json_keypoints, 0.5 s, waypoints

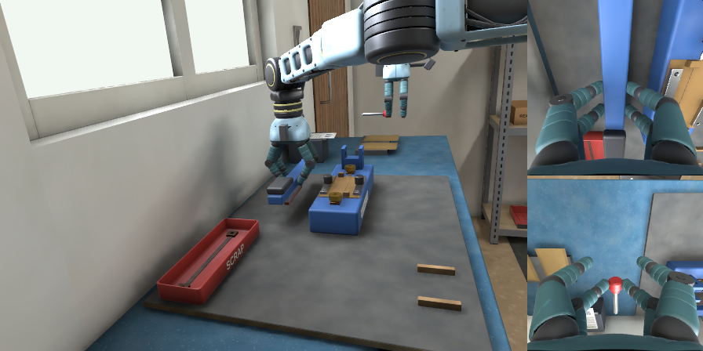R 483 -162 164, 0 0 -100, -24 97 0, 57, tips 19 -37 131, 19 37 131, -19 16 131, -19 -16 131. L 604 191 79, 0 0 -100, -97 -23 0, 23, tips 18 19 130, 19 -20 131, -19 -20 131, -19 19 130. Base. Camera 195 865 336, 56 -77 -30, -82 -56 -10
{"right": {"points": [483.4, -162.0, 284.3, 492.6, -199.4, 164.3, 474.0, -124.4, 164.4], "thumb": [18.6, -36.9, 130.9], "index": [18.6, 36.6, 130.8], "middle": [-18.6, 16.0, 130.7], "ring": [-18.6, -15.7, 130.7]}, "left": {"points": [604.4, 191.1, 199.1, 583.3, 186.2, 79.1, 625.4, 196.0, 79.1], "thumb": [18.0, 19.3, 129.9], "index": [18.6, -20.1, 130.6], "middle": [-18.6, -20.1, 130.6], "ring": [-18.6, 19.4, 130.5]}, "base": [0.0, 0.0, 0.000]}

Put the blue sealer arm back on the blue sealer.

{"right": {"points": [483.0, -162.2, 284.5, 492.3, -199.8, 164.4, 473.7, -124.3, 164.5], "thumb": [18.6, -37.0, 130.9], "index": [18.6, 36.9, 130.8], "middle": [-18.6, -1.0, 124.1], "ring": [-18.6, 1.3, 123.5]}, "left": {"points": [530.2, 173.4, 270.2, 516.1, 170.2, 150.3, 544.1, 176.7, 150.2], "thumb": [18.1, -4.1, 118.9], "index": [18.6, 15.8, 110.0], "middle": [-18.6, 15.9, 109.9], "ring": [-18.6, -16.0, 110.1]}, "base": [0.1, 0.1, 0.000]}
